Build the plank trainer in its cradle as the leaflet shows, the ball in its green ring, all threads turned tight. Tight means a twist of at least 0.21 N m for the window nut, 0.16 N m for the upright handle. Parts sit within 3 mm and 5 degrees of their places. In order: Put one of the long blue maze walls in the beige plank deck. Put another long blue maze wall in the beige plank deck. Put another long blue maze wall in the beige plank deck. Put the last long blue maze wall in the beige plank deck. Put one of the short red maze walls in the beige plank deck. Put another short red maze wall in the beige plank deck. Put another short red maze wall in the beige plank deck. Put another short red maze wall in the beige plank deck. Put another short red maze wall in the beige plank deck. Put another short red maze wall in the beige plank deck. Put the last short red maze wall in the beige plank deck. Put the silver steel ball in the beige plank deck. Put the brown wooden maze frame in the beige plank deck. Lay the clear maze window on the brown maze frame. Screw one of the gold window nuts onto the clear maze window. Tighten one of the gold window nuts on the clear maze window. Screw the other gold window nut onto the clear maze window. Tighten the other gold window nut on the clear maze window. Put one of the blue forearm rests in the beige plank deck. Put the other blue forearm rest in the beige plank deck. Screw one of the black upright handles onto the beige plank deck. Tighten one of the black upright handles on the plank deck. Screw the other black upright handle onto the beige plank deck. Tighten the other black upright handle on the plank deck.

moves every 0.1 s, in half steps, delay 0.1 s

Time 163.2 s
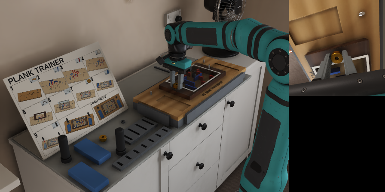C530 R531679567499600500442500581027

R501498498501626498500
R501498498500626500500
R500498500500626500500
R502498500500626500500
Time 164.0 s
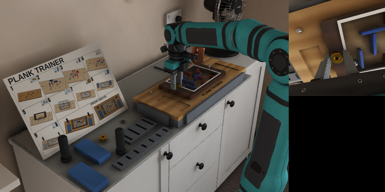C530 R531679567500600500571500571037

hold
R500498497500476500500
R501498499500434500500
R501498499500396500500
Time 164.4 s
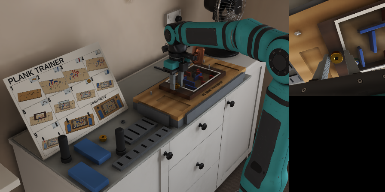C530 R531679567500600500569500573035

R502498499500378500500
R499498498500374500500
R499498498500374500500
R500498498500374500500
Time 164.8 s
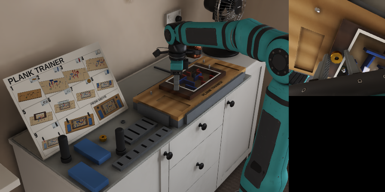C530 R531679567500600500491500600035

R502498498500374500500
R501496498502374501500
R501498498502374501500
R501498498502374501500
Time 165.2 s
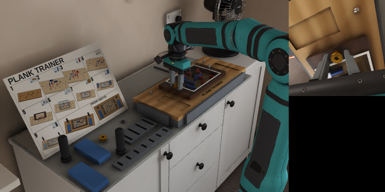C530 R531679567500600500429500571035

R502498499500374500500
R502498499498374501500
R499498498498374501500
R500498500500374502500
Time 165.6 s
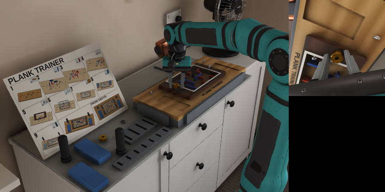C530 R531679567500600500400500499035

R500498498500374502500
R502498499500374500500
R501498498500374500500
R501498498500374500500
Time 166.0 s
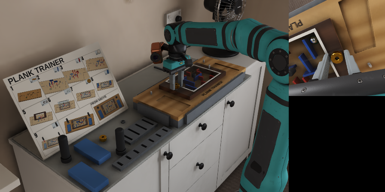C530 R531679567500600500431500428035

R502496499498374501500
R501498497498374501500
R499498498500374500500
R500498498500374500500
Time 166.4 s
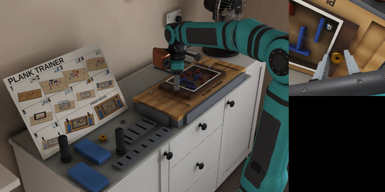C530 R531679567500600500503500400035

R502496498500374500500
R503498499498374499500
R501498498501374498500
R500498500501398499500
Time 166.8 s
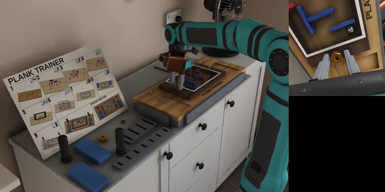C530 R531679567499600500573500432035

R500498500500440500500
hold
hold
R501498497
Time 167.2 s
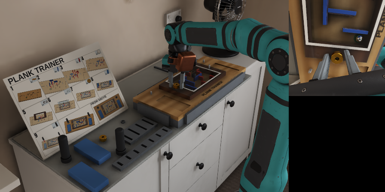C530 R531679567499600500593500463035

hold
R501498497502500499465
hold
hold
hold
